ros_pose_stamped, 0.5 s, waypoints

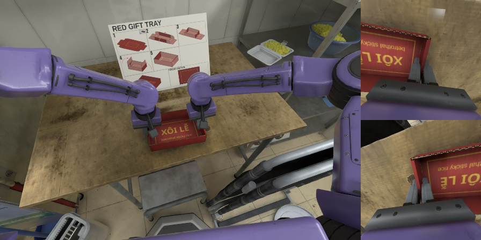R 487 -132 26, 1 -11 -99, -9 99 -11, 12. L 468 77 26, -1 7 -100, -10 99 7, 11. Base. Head -6 54. Camera 122 -7 575, 58 -6 -81, -11 -99 0
right_pose: {position: {x: 0.4874, y: -0.1317, z: 0.0261}, orientation: {x: -0.047, y: 0.997, z: -0.057, w: 0.002}}
right_gripper: {position: 0.0115}
left_pose: {position: {x: 0.4679, y: 0.0773, z: 0.0264}, orientation: {x: 0.048, y: -0.998, z: -0.034, w: 0.001}}
left_gripper: {position: 0.0105}
base: {forward: 0.0000, left: 0.0000, turn_left: 0.000}
head: {pan: -0.108, tilt: 0.943}

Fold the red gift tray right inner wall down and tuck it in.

right_pose: {position: {x: 0.4889, y: -0.1358, z: 0.0261}, orientation: {x: -0.047, y: 0.994, z: -0.095, w: 0.003}}
right_gripper: {position: 0.0264}
left_pose: {position: {x: 0.4692, y: 0.0778, z: 0.0246}, orientation: {x: 0.047, y: -0.998, z: -0.039, w: 0.002}}
left_gripper: {position: 0.0002}
base: {forward: 0.0000, left: 0.0000, turn_left: 0.001}
head: {pan: -0.110, tilt: 0.942}
